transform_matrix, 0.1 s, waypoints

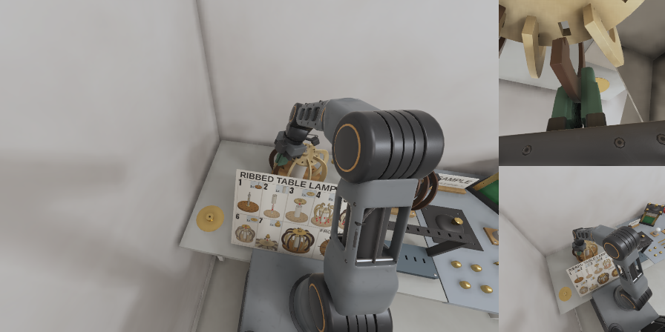R 478 136 194, -16 21 -96, -80 -60 0, 5. Base. Camera 14 179 737, 61 10 -79, 17 -99 0
matrix: 0.577 -0.801 -0.157 0.478 -0.773 -0.598 0.211 0.136 -0.264 0.000 -0.965 0.194; gripper: 0.005
base: 0.000 0.000 0.000

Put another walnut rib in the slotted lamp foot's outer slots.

matrix: 0.577 -0.801 -0.157 0.478 -0.773 -0.598 0.212 0.136 -0.264 -0.001 -0.965 0.176; gripper: 0.000
base: 0.000 0.000 0.001
